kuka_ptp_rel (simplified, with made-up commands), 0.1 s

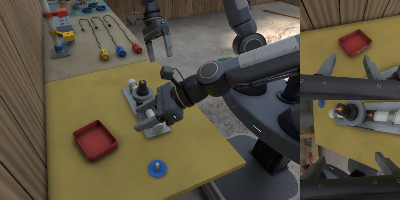R joints 27 18 20 87 9 77 158, 460 -235 171, 2 57 -82, 21 -80 -56, 110. L joints -16 35 7 96 85 -13 77, 632 16 141, 76 -31 -57, -37 -93 0, 60. Torso joints 401. Base. Camera 746 397 544, -27 -71 -65, -93 37 -2

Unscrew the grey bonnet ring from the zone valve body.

R: PTP_REL {A1 -6.05, A2 4.09, A3 -0.87, A4 -4.67, A5 -7.29, A6 1.99, A7 3.68}
L: PTP_REL {A1 -0.01, A2 0.01, A3 0.01, A4 -0.05, A5 0.15, A6 -0.01, A7 -0.15}
